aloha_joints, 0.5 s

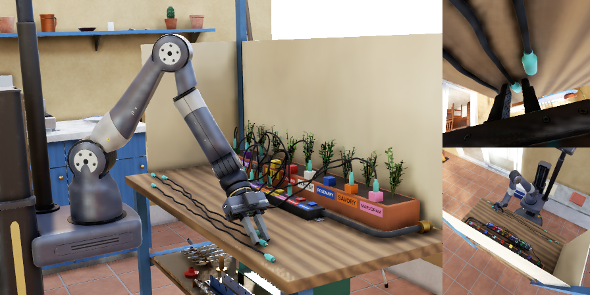R joints 31 46 106 -91 36 -42, 386 -351 16, 3 -71 -71, 100 4 0, 20. Torso joints 492. Base. Camera -290 -1505 505, 44 88 -19, 89 -45 -4
[0.548, 0.797, 1.846, -1.580, 0.627, -0.741, 0.19, 0.492, 0.000, 0.000, 0.000]

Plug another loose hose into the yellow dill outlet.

[0.553, 0.800, 1.844, -1.586, 0.625, -0.739, 0.00, 0.491, 0.000, 0.000, 0.000]
